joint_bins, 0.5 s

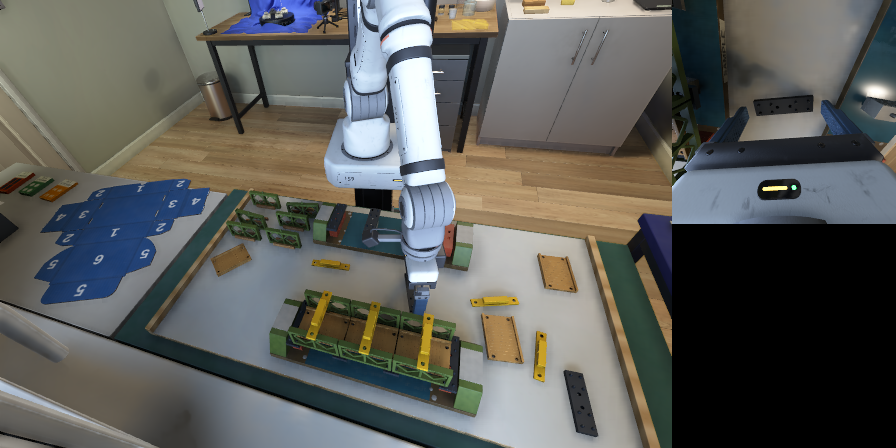R joints -17 34 106 0 41 99, 558 152 40, 0 0 -100, -99 -15 0, 105. Torso joints 378. Camera 926 112 599, -67 -19 -72, -18 98 -10

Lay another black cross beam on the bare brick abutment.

128 132 129 129 122 127 244 128
